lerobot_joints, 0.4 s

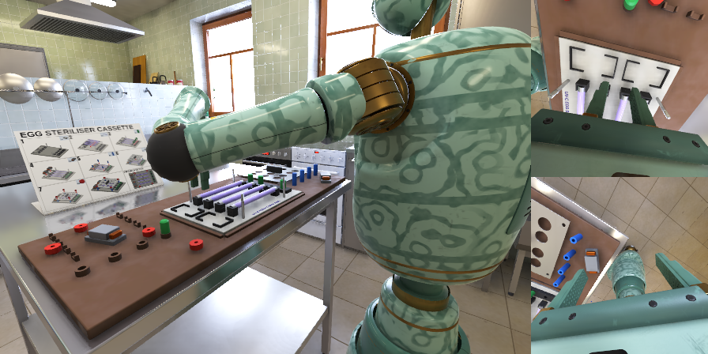R joints 138 64 -124 112 -106 106 -136, 425 -338 212, 0 0 -100, -58 -82 0, 110. L joints 68 57 -52 103 128 -134 9, 473 334 123, 1 -1 -100, 99 17 0, 34. Torso joints 337. Base. Camera -160 669 323, 71 -65 -26, -68 -73 -3
{"right_j1.pos": 138.4, "right_j2.pos": 63.9, "right_j3.pos": -124.2, "right_j4.pos": 111.9, "right_j5.pos": -106.3, "right_j6.pos": 106.0, "right_j7.pos": -136.2, "right_grip.pos": 100, "left_j1.pos": 68.2, "left_j2.pos": 56.9, "left_j3.pos": -51.7, "left_j4.pos": 103.3, "left_j5.pos": 127.7, "left_j6.pos": -134.1, "left_j7.pos": 9.0, "left_grip.pos": 31, "t1.pos": 337.0, "forward.pos": 0.0, "left.pos": 0.0, "turn_left.pos": 0.0}

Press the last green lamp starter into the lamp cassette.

{"right_j1.pos": 138.3, "right_j2.pos": 63.9, "right_j3.pos": -124.3, "right_j4.pos": 111.8, "right_j5.pos": -106.3, "right_j6.pos": 106.0, "right_j7.pos": -136.2, "right_grip.pos": 100, "left_j1.pos": 58.1, "left_j2.pos": 69.8, "left_j3.pos": -43.2, "left_j4.pos": 100.5, "left_j5.pos": 124.4, "left_j6.pos": -126.8, "left_j7.pos": -10.9, "left_grip.pos": 31, "t1.pos": 337.1, "forward.pos": 0.1, "left.pos": 0.1, "turn_left.pos": 0.0}
